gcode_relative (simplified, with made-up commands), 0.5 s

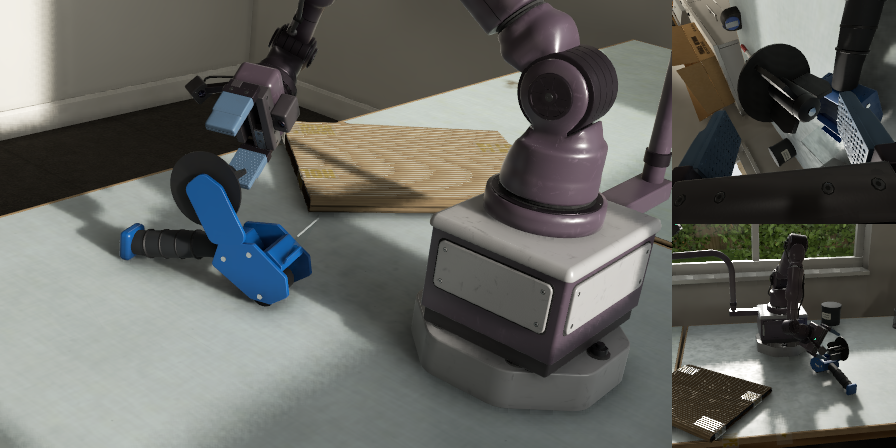R 357 116 897, -26 81 -52, 17 -49 -85, 89. Camera -472 967 1346, 56 -72 -41, -76 -65 10

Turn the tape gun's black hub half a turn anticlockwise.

G91 G1 X5.1 Y-15.2 Z-19.7 A19.2 B6.3 C1.2 S58.2
